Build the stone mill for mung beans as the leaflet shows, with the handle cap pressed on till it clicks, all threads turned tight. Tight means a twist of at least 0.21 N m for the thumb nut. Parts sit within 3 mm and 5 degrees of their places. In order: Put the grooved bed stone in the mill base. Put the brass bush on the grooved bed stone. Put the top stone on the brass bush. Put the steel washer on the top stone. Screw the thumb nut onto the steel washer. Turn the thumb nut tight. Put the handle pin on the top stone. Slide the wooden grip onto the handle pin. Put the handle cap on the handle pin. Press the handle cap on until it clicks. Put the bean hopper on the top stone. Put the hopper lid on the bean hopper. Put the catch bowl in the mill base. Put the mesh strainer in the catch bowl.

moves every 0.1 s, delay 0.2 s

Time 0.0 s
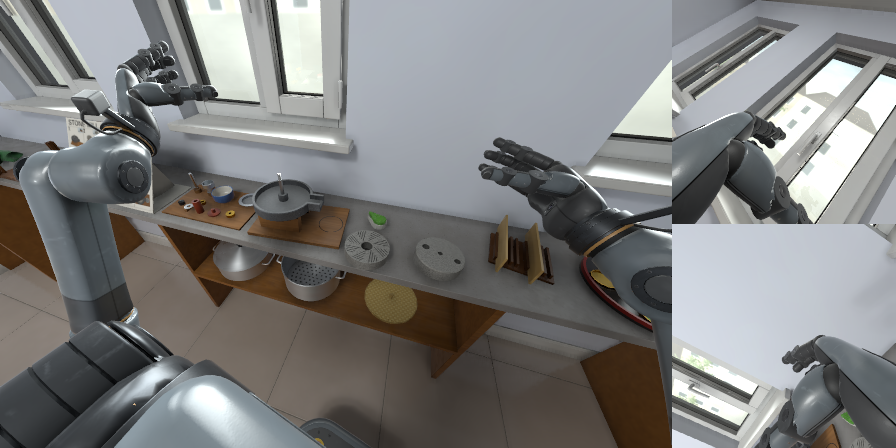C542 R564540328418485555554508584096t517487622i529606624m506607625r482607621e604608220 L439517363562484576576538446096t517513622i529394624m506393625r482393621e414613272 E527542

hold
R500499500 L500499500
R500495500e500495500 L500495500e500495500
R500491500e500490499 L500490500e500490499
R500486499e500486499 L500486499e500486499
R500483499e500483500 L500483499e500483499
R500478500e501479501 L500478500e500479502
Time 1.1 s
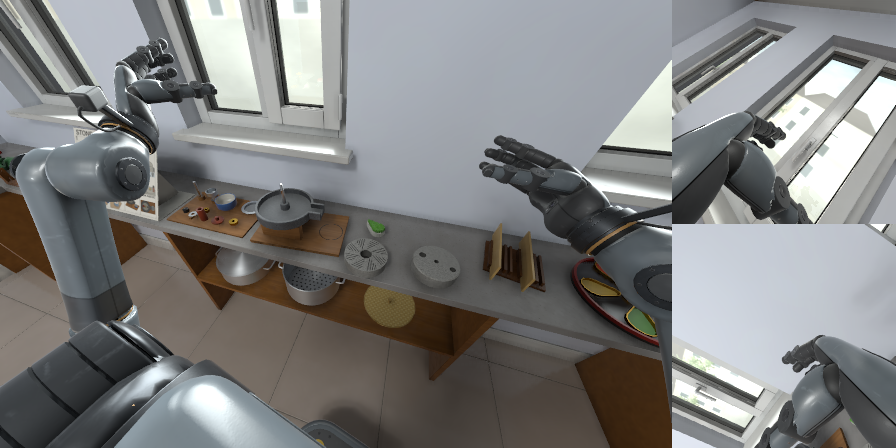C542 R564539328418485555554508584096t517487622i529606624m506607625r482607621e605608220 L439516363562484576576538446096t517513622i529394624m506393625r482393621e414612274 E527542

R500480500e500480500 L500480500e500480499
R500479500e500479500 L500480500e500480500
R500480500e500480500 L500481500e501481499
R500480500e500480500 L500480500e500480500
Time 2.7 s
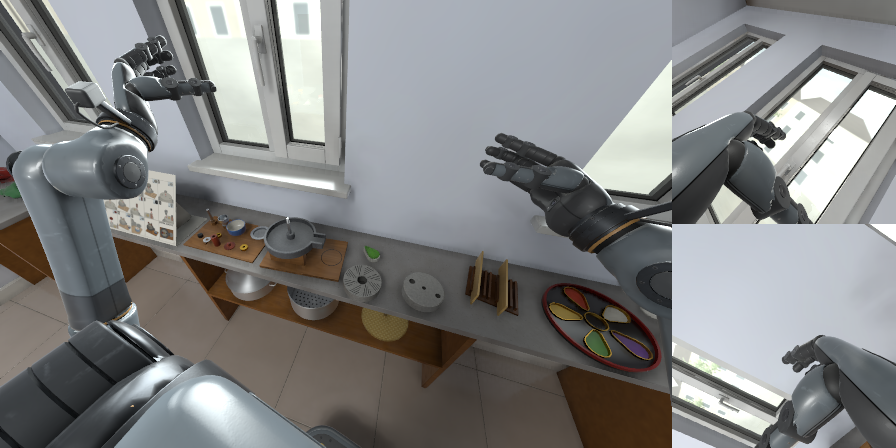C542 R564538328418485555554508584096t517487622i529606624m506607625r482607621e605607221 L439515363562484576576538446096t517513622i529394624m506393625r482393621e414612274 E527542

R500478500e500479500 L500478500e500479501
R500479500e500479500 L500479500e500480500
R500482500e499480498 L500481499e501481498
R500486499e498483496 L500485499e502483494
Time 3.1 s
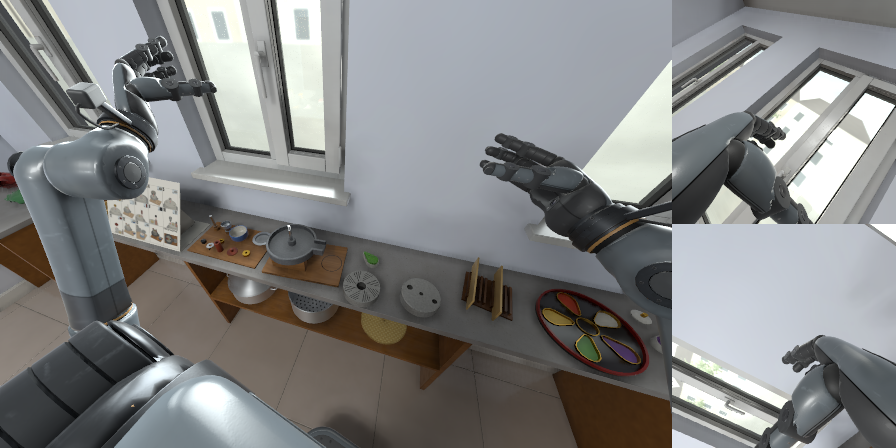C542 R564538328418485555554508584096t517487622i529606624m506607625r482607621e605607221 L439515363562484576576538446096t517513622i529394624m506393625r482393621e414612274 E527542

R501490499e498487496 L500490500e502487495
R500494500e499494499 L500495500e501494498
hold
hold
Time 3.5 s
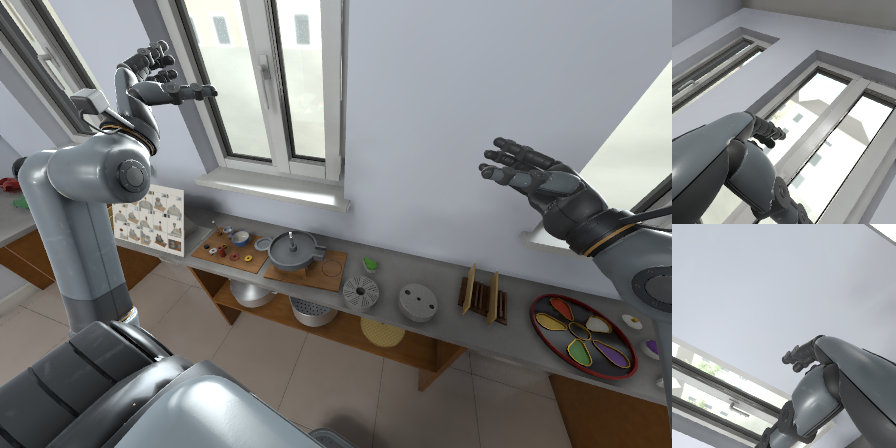C542 R564540328418485555554508584096t517487622i529606624m506607625r482607621e604608219 L439517363562484576576538446096t517513622i529394624m506393625r482393621e414613272 E527542

R500500500
hold
hold
E491503
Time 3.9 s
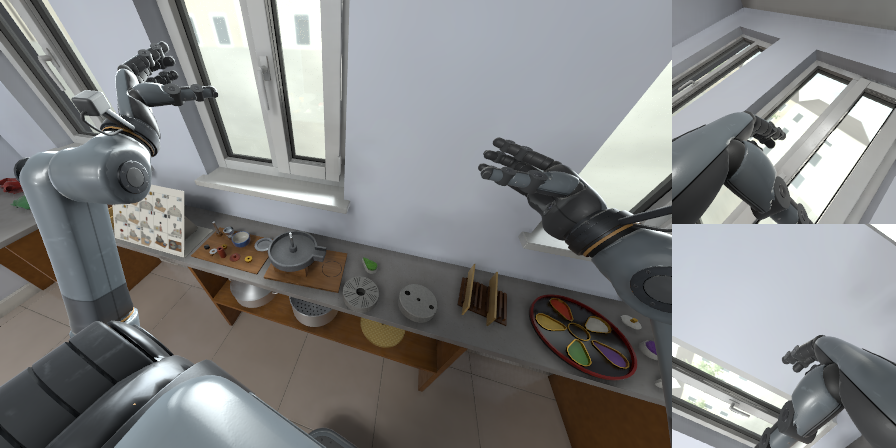C542 R564540328418485555554508584096t517487622i529606624m506607625r482607621e604608219 L439517363562484576576538446096t517513622i529394624m506393625r482393621e414613272 E527542

E468510
E438519
E415525
E409527
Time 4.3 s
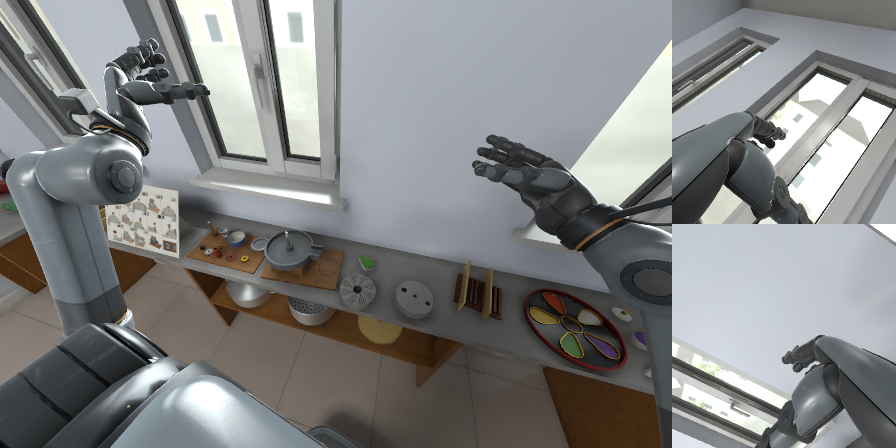C543 R559540330415485551550508586096t517487622i529606624m506607625r482607621e604608224 L433517361559484579578538450096t517513622i529394624m506393625r482393621e412612269 E525543

E426522
hold
hold
hold
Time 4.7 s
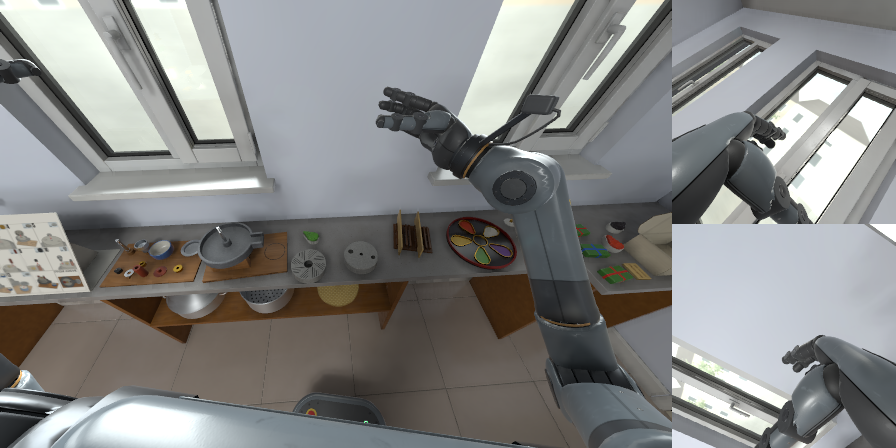C549 R519537345403485518517508598096t517487622i529606624m506607625r482607621e599606261 L391514328527484595591538480096t517513622i529394624m506393625r482393621e404610235 E504549

hold
hold
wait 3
L503499500501502499500
L507497501503505497500e500500501
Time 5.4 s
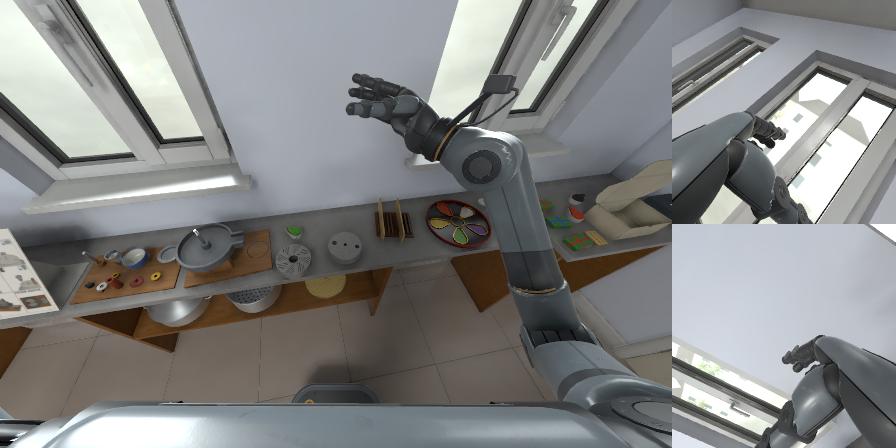C550 R511537346402485511510508599096t517487622i529606624m506607625r482607621e597605268 L384514321521484596592538487096t517513622i529394624m506393625r482393621e403610228 E500550

L512494502505508495500e499499501
L518491502507511492500e498499502
L523489502509515489500e499499503
L526487500510520486500e499499503
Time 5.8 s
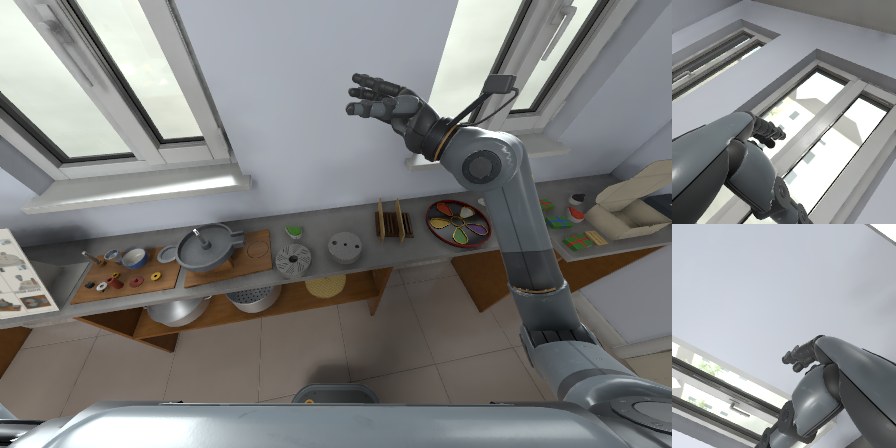C550 R511537346402485511510508599096t517487622i529606624m506607625r482607621e597605268 L387512321526479594592534482096t517513622i529394623m506393625r482393621e403610229 E500550

L529485498511524483500e499499503
L530484496512527480500e498499504
L530483494513530476500e498499504
L529482492512534472500e498498504
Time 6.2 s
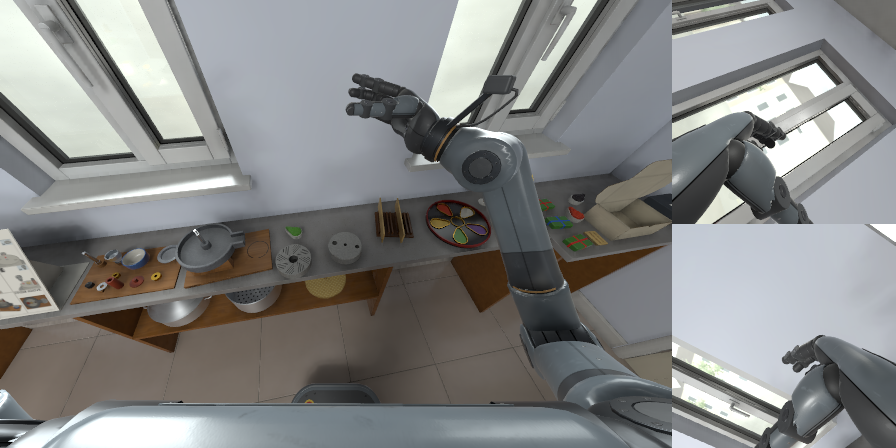C550 R511537346402485511510508599096t517487622i529606624m506607625r482607621e597605268 L399506321545458579589519459096t517513622i529394623m506393625r482393621e403609230 E500550

L526481490512538469500e498498505
L520482488511540466500e498498505
L514483488509543462500e497498506
L508486491507546459500e497498506
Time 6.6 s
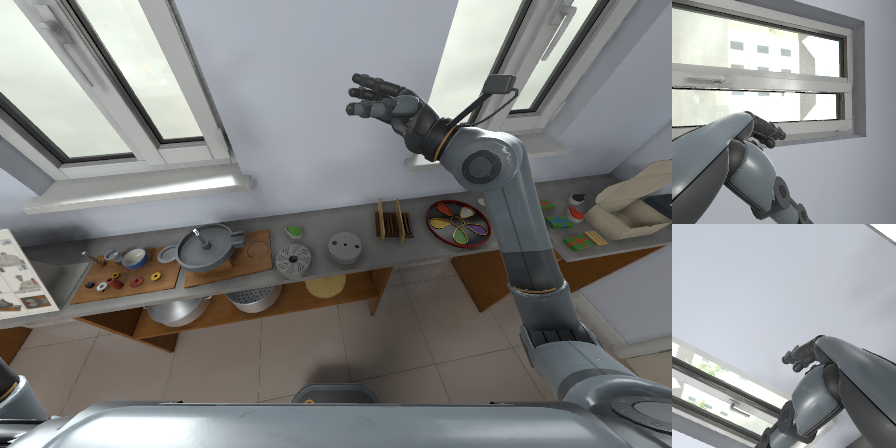C550 R511537346402485511510508599096t517487622i529606624m506607625r482607621e597605268 L412497316551425542561497421096t517513622i529394623m506393625r482393621e402609233 E500550

L501490496505548457500e498498506
L495494502503551454500e498498507
L491500509500552451500e499498508
L488507518498552449500e499499508
